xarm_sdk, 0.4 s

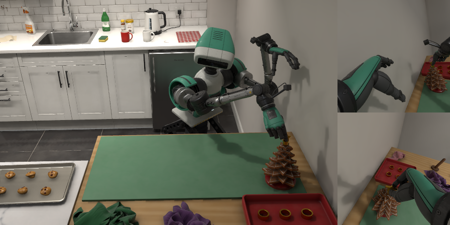R 765 -285 241, 31 30 -90, 71 -71 1, 0, tips 15 38 124, 16 53 126, 6 44 69, -10 40 61, -21 39 55. L 546 4 391, 51 -38 -77, -84 -6 -53, 96, tips 15 12 123, 21 -106 124, 4 -106 125, -12 -107 122, -28 -104 102. Base. Camera 1427 -1484 1093, -66 57 -49, 66 75 -3
right.set_servo_cartesian([764.6, -284.5, 240.6, 179.6, -25.3, 45.2])
right.set_gripper_position(0)
right.move_thumb(15.2, 37.8, 123.8)
right.move_index(16.2, 53.1, 125.9)
right.move_middle(6.3, 44.1, 69.4)
right.move_ring(-9.8, 40.2, 61.2)
right.move_little(-20.7, 39.5, 55.2)
left.set_servo_cartesian([545.9, 3.8, 391.1, -145.3, -20.8, -99.6])
left.set_gripper_position(850)
left.move_thumb(15.2, 12.0, 123.1)
left.move_index(21.1, -105.7, 124.2)
left.move_middle(4.0, -106.3, 125.3)
left.move_ring(-12.5, -106.9, 121.5)
left.move_little(-28.1, -104.4, 102.2)
base.move(0.0, 0.0, 0.0)

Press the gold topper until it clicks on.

right.set_servo_cartesian([764.8, -284.9, 225.7, 179.8, -25.1, 45.1])
right.move_thumb(17.0, 54.1, 118.1)
right.move_index(20.1, 34.4, 118.1)
right.move_middle(6.3, 44.1, 65.0)
right.move_ring(-9.8, 40.6, 58.0)
right.move_little(-21.1, 40.5, 52.5)
left.set_servo_cartesian([546.2, 3.7, 390.9, -145.4, -20.9, -99.6])
left.move_thumb(15.1, 12.0, 123.1)
base.move(-0.1, 0.1, 0.0)
